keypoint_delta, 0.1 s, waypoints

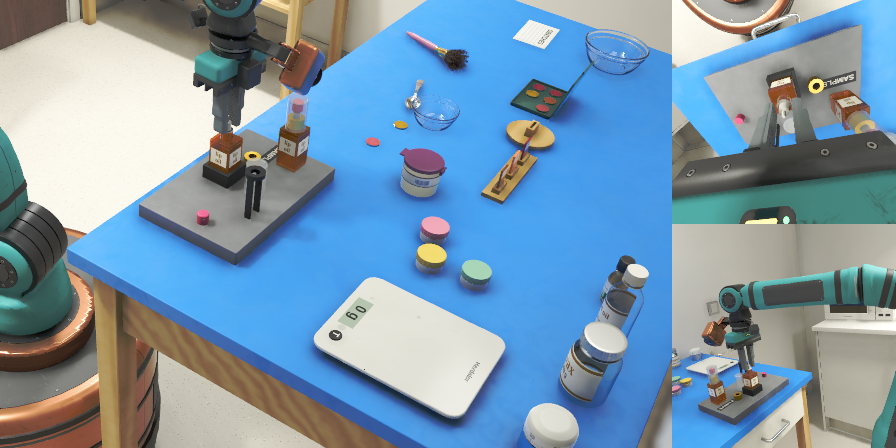R -72 717 1138, 0 100 0, 56 0 83, 21. Camera 845, 8 62 78, 99 -13 0

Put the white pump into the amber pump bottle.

R500500500495500493506500509
